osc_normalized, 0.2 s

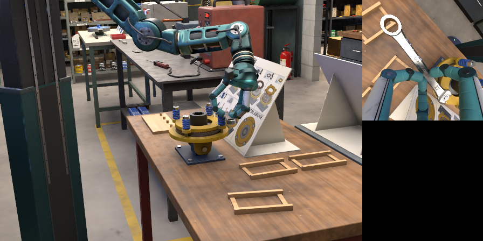R 582 49 152, -19 -28 -94, -85 52 1, 9, tips 0 -8 135, 21 12 137, -6 3 136. Base. Camera 1095 -1079 529, -49 82 -29, 86 50 -4

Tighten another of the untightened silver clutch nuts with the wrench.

[-0.059, -0.042, 0.002, 0.003, -0.002, -0.200, 1.00, 0.000, 0.000, 0.000, 0.000, 0.000, 0.000, 0.000, 0.000, 0.000, 0.000, 0.000, 0.000]
